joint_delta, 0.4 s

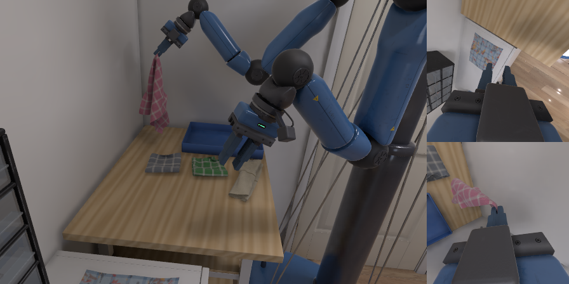R joints 11 30 107 11 -97 -96, 677 -295 399, 66 5 -75, 75 -2 66, 2. L joints 19 -5 139 9 -110 -95, 421 298 281, 43 0 -90, -89 -17 -43, 26. Torso joints 838. Base. Camera 480 828 583, -3 -90 -44, -100 0 6

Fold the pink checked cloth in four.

R500500500500500500501 B500500500
